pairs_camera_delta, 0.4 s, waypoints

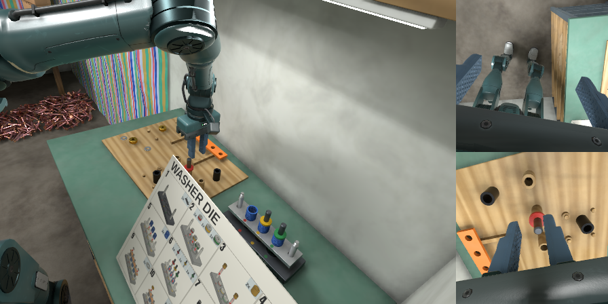R -89 -2 787, -12 78 62, -75 34 -57, 27. L -703 -344 620, -12 78 62, 94 -12 33, 110. Base. Camera 637, 12 -78 -62

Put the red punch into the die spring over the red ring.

R: position x=-26 y=-5 z=+25 rotation rx=+0.1 ry=-0.4 rz=-0.2 | L: position x=+0 y=+0 z=+0 | base forward=+0 left=+0 turn_left=+0.0
